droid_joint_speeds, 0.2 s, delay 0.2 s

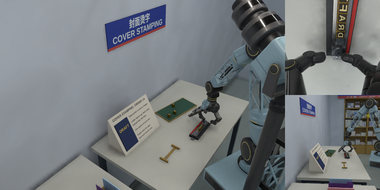R joints 26 16 13 132 -5 33 -31, 507 -108 34, 0 1 -100, 93 37 1, 36, tips 0 -28 157, 30 124 157, 0 31 161, -30 124 157. Torso joints 404. Base. Camera -398 897 1067, 74 -41 -53, -49 -87 -2

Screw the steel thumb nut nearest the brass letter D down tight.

[0.00, 0.05, -0.01, -0.09, 0.01, 0.03, 0.02, 0.82, 0.000, 0.000, 0.000, 0.000, 0.000, 0.000, 0.000, 0.013, 0.002, 0.000, 0.000, 0.000, 0.000, 0.000, 0.000, 0.00]
